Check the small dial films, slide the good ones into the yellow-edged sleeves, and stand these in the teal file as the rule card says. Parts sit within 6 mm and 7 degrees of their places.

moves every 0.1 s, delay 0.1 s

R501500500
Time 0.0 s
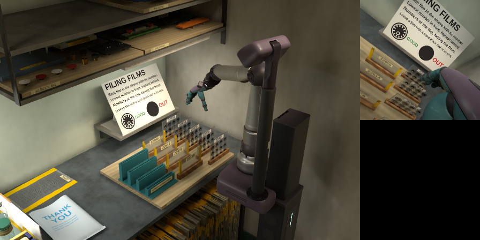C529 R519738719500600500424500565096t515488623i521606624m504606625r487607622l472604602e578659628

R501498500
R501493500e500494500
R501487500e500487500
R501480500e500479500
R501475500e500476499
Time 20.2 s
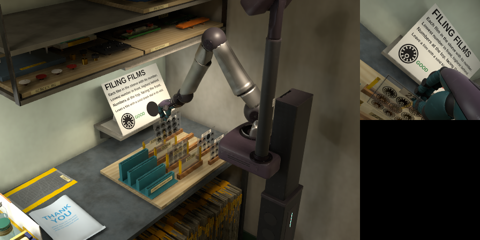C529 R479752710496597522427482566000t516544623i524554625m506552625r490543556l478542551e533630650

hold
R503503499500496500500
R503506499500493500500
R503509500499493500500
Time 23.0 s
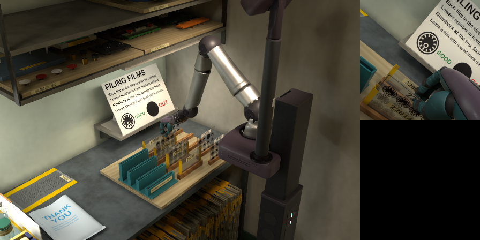C529 R478783714486598510421483558000t516544623i522554625m507552625r490543556l478542551e529651684

R502515500
hold
hold
hold
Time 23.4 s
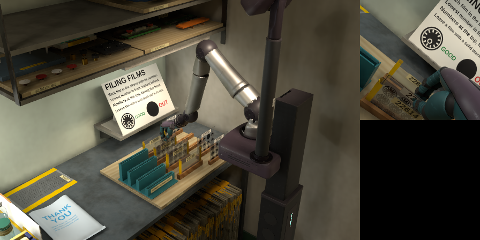C529 R478785714485598511421482558000t516544623i522554625m507552625r490543556l478542551e528654685

Rt504529485i497483492m498485491
R502500499t501510496i499494497m499495497
R502490499t500499500i499501500m500501500
R502479501t500497500i499503500m500503500
R503468515t500496500i500505500m500505500
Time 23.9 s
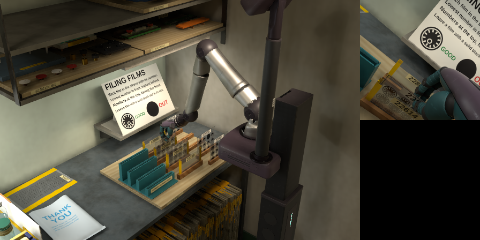C529 R478781714486598510421482558000t516540624i523556625m507555625r490543556l478542551e529651684

R505465532t500488500i500511500m500511500r500498503l500498504
R508473550500502500500i500509500m500509500r500499503l500499503
R509482561499503499500t499492500i501504500r500498506l501498506
R510491566499504499500m500501500
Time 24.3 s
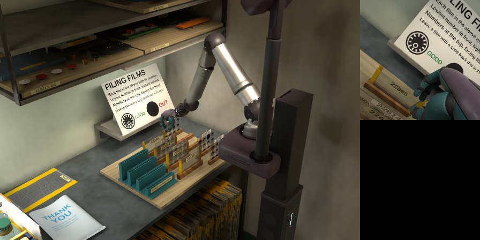C529 R480773728486599510422483560019t515530624i523565625m507564625r490542560l478540554e539646688

R509495568499504499500l500500503
R510498567499504499500r500500502l500500502
R509500567r500500502
R509505566500503500500r500500502l501500502
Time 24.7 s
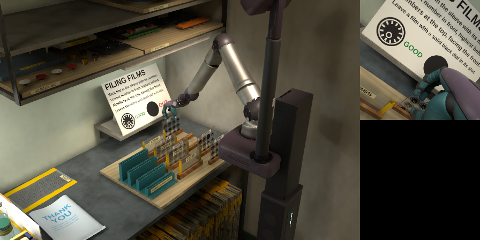C529 R483772752489599509424485563019t515530624i524564625m507564625r490541564l478539558e551653700

R509510563r500500502
R508515549l501500501
R506516533
R503512516
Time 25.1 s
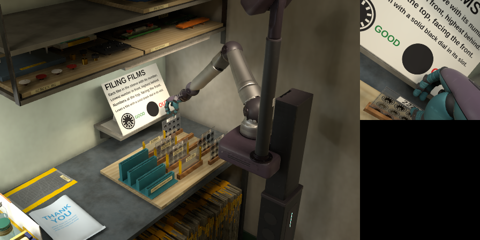C529 R485777772489599509425485565019t515530624i524564625m507564625r490541566l479539559e561666711

hold
hold
hold
hold
hold
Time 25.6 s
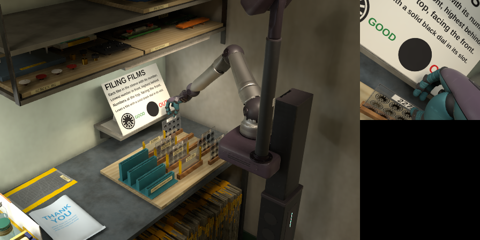C529 R485778773488599510425485565019t515530624i524564625m507564625r490541566l479539560e561668712

R500499498
R500499497
hold
hold
hold
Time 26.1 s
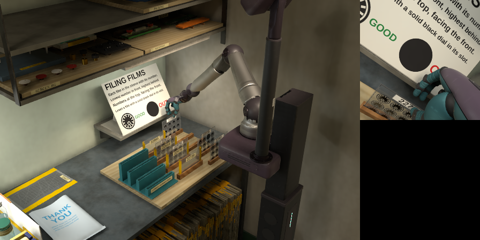C529 R485778772488599510425485565019t515530624i524564625m507564625r490541566l479539560e561668712

R500508500t500504500i500496500m500495500
R500516500
R500520500i500496500m500495500
R500515500t500503500i500496500m500495500
R500509500i500496500m500495500
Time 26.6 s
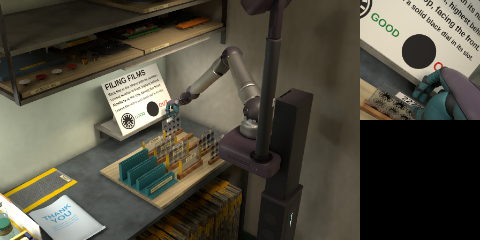C529 R485783773489599510425485565011t515533624i524560625m507559625r490541566l479539560e560672713

Rt500503500i500496500m500495500
Rt500503500i500496500m500495500
Rt500503500i500496500m500496500
Rt500503500i500495500
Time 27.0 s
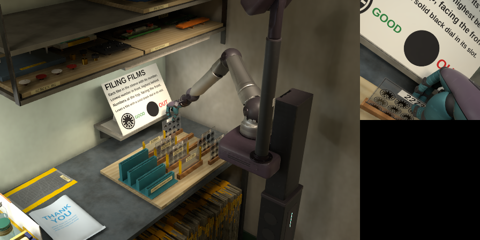C529 R485785773488599510425485565002t515537624i524555625m507553625r490541566l479539560e559673714

R501498499t500503501
R501491499t501506498i499497499m499496498
R501481499t503522490i497491495m498488493r500500498l500500498
R500469499t505536479i495484491m498481488r500500497
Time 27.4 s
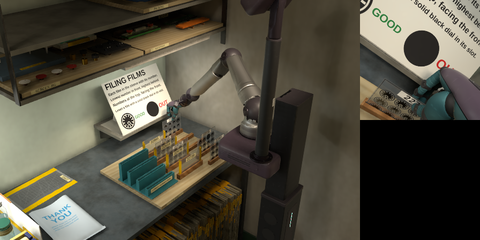C529 R485784773488599510425485565000t515539624i524551625m506551625r490541566l479539559e560671713

R502460497t506538477i495482490m499480487l501500497
R511454488i495482490m500480487r500500497
R521452478r500500497l501500498
R527451469i495481490l500500498
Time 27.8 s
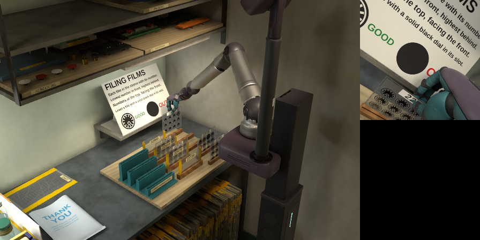C529 R488768770488599510425485565000t515541623i523551624m506550625r490541561l479539556e565658708

R529452464r500500497l500500498
R526456457500500499500
R523460452501500498500t505535479r500501497l500501498
R518467446502501498500
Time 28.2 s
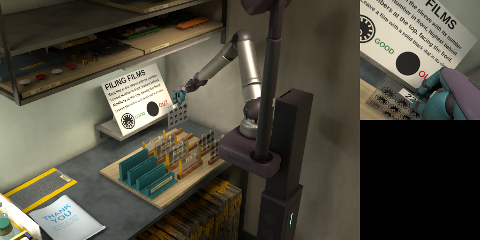C529 R497754758489599511425484565000t515541623i523551625m506550625r490540559l479539554e571640695

R514475440503501498500
R509484435504501497500r500501498l500501498
R506491433504502497500
R503496433504502497500
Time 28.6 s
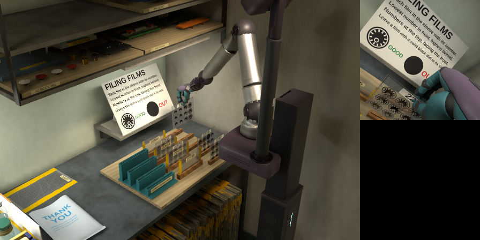C529 R501745737491598515426484565000t515541623i523551625m506550625r490542557l478541552e562626674

R504499433504502497500
R506501434504501497500
R508502434504501498500
R511502435503501499500
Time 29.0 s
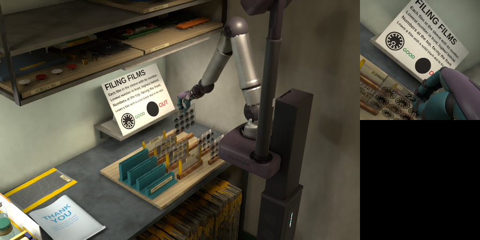C529 R503745714495598520426482565000t515541623i523551625m506550625r490542556l478541551e554621655

R514503436502501499500
R517506438
R519511443t504535479r499501500l500501500
R516517458
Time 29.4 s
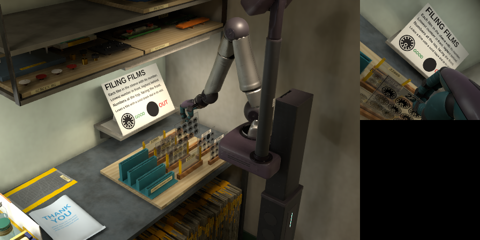C529 R508747689496597523427481566000t515541623i523551625m506550625r490542556l478541551e554618644

R511520475
R505516490
R502508497
hold
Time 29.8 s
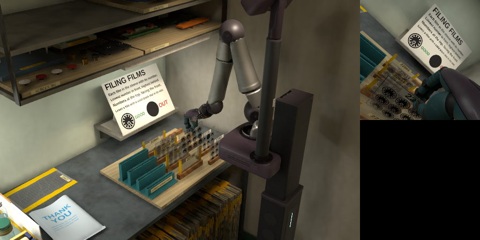C529 R510753683496597523427482566000t515541623i523551625m506550625r490543556l478542551e547621644

hold
hold
hold
R502500501
R502500502
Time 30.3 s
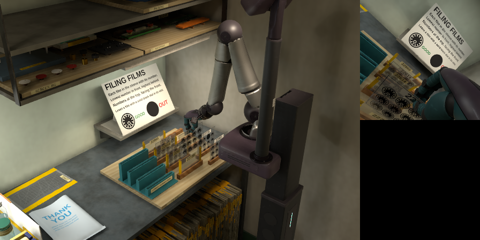C529 R511753683496597523427482566000t515541623i523551625m506550625r490543556l478542551e547621645

Rt503535479i496481490
hold
hold
R502500500500495500500
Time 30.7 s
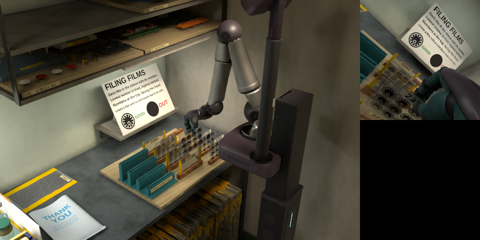C529 R511753683496597523427482566000t515541623i523551625m506550625r490543556l478542551e547621645

R502501501500491499500
R502503501500492499500
R500506501
R497506503
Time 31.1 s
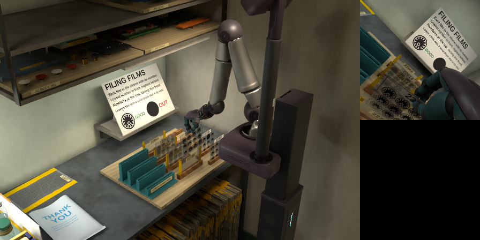C529 R511755683495597522421483559000t515541623i523551625m506550625r490543556l478542551e547622648

R494505506
R495506506500498501500
R497509504500497501500
R500508502
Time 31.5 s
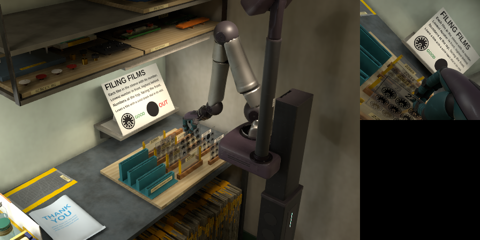C529 R509757685494597522420482558000t515541623i523551625m506550625r490543556l478542551e543624651

hold
hold
Rt502535480m497480487
hold
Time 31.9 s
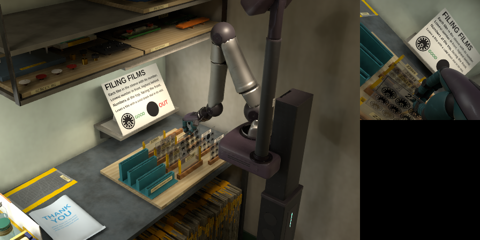C529 R509758685494597522420482557000t515541623i523551625m506550625r490543556l478542551e541625652

R501500499
R500503497500499501500
R499505494
R499507494499499502500
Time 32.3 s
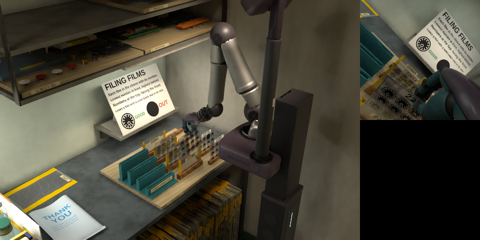C529 R508759684493597522420481557000t515541623i523551625m507550625r490543556l478542551e540626653

R500507496498499503500
R503508500496499504500
R506509503495500504500
R509512506495500505500
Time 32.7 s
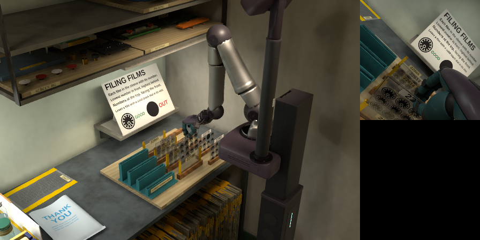C529 R508762684489598518420481557000t515541623i523551625m507550625r490543556l478542551e537629658

R510517508495500505500
R508525507495500504500
R505533504
R502539501
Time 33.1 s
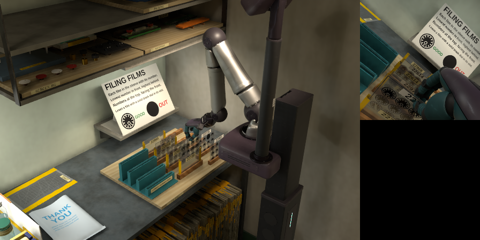C529 R510772686485598513421480558000t515541623i523551625m507550625r490543556l478542551e532638670

R501540500
R501535500
R502526500
R502515499i496482491m497479486
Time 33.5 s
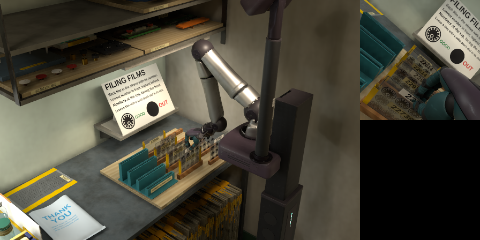C529 R510783686485598512421480558000t515541623i523551625m507550625r490543556l478542551e522654678

hold
hold
hold
R501499500t500527486i497486493m498484490
R501496500t500510496i499495498m499494497
